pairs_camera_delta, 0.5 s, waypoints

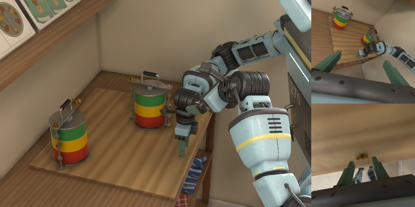R 102 161 1695, -1 85 53, 29 -51 81, 46. L 133 -23 1247, -37 8 93, 68 -65 33, 110. Base. Camera 1074, 0 -85 -53

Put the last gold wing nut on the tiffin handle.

R: position x=-9 y=+20 z=+16 rotation rx=-0.2 ry=+0.6 rz=+0.4 | L: position x=+0 y=+0 z=+0 | base forward=+0 left=+0 turn_left=+0.0
